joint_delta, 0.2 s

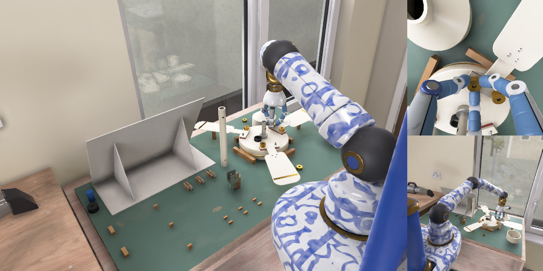R joints 8 65 -43 66 44 64 126, 581 -285 100, 0 1 -100, -100 -4 0, 15, tips 0 -16 146, 13 8 145, -14 7 146. Torso joints 570. Base. Camera -174 554 733, 72 -47 -52, -58 -81 -8

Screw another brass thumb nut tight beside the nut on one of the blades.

R488509472499526513624485t500514493i489493494m513488491 B500500500
